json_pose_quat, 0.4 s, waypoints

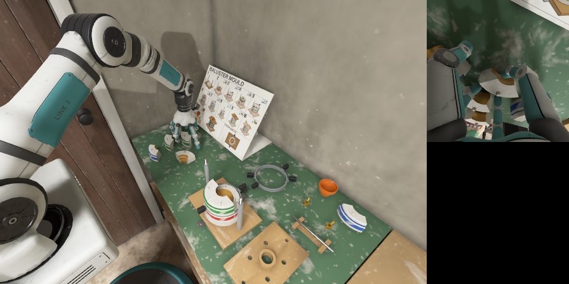R 613 281 31, -10 4 -99, -66 -75 4, 134, tips 0 -80 146, 21 -7 147, 60 83 140, -25 35 146, -41 -14 147. Base. Camera 207 -376 645, 50 56 -66, 71 -70 -6
{"arm": {"position": [0.613, 0.281, 0.031], "rotation": [0.001, -0.934, 0.353, 0.053], "gripper": 0.134, "thumb": [0.000, -0.080, 0.146], "index": [0.021, -0.007, 0.147], "middle": [0.060, 0.083, 0.140], "ring": [-0.025, 0.035, 0.146], "little": [-0.041, -0.014, 0.147]}, "base": [0.000, 0.000, 0.000]}

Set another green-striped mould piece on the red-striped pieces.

{"arm": {"position": [0.610, 0.282, 0.025], "rotation": [0.000, -0.933, 0.357, 0.051], "thumb": [0.000, -0.080, 0.147], "little": [-0.040, -0.014, 0.147]}, "base": [0.000, -0.001, 0.000]}
